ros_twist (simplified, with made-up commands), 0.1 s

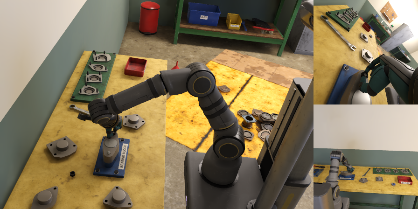R 459 -54 66, -1 -3 -100, -39 -92 3, 6, tips 14 26 90, 15 51 92, 6 37 56. Base. Camera 355 809 836, -4 -81 -58, -99 -3 11

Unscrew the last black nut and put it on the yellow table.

twist: {linear: {x: -0.003, y: -0.008, z: 0.002}, angular: {x: -0.05, y: 0.05, z: 1.94}}
gripper: {position: 0.000}
thumb: {thumb_x: 0.000, thumb_y: 0.000, thumb_z: 0.000}
index: {index_x: 0.000, index_y: 0.000, index_z: 0.000}
middle: {middle_x: 0.000, middle_y: 0.000, middle_z: -0.015}
cmd_vel: {linear: {x: 0.000, y: 0.000}, angular: {z: 0.00}}
